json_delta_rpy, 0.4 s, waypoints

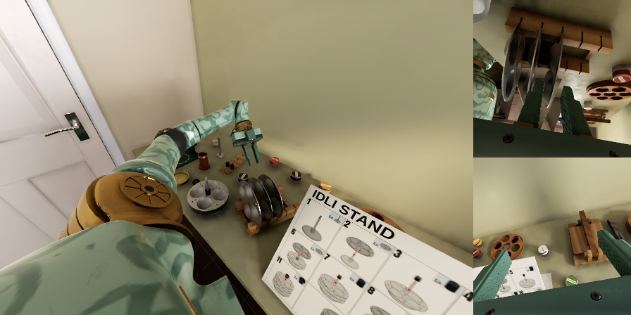R 440 -296 454, 85 18 -50, 22 -98 1, 110. L 449 461 182, -6 -65 -76, 99 -13 3, 23. Base. Head 59 34. Camera 135 76 537, 43 70 -56, 85 -52 0

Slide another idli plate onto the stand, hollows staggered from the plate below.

{"right": {"position": {"x": -0.4, "y": 0.0, "z": 0.1}}, "left": {"position": {"x": 2.2, "y": -19.9, "z": -12.6}, "rotation": {"roll": -4.1, "pitch": 2.0, "yaw": 0.4}}, "head": {"pan": -0.1, "tilt": 0.0}}
